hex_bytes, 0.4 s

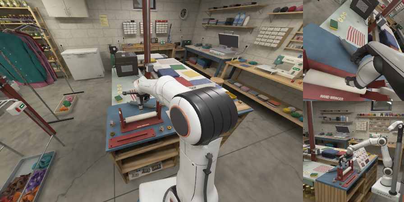R -86 550 623, 1 100 -5, -12 6 99, 64, tips 22 24 177, 33 109 178, 9 109 178, -14 57 94, -30 55 84. Base. Camera 676, 0 62 78, 100 0 0

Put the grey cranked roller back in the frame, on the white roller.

77BCBC93A5D17D3B47876800800800800800800800800800800800800800800800800800800
